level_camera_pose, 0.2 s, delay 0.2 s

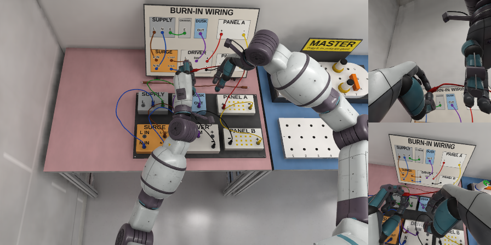R 197 895 573, -39 82 -41, 15 50 85, 28, tips 21 33 153, 33 82 154, 9 82 154. L 88 897 633, 21 41 89, 36 81 -46, 0, tips 26 -45 134, 29 -70 135, 9 -56 78. Base. Camera 1201, 7 91 41, 100 -7 0
R549724393461582459515550585028t500500500i500500500m500500500 L522724408521541589536581454000t500500500i500500500m500500500 B500500500

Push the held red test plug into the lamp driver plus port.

R539707401439569461534568565028 Lt501489495i501511493m500501501
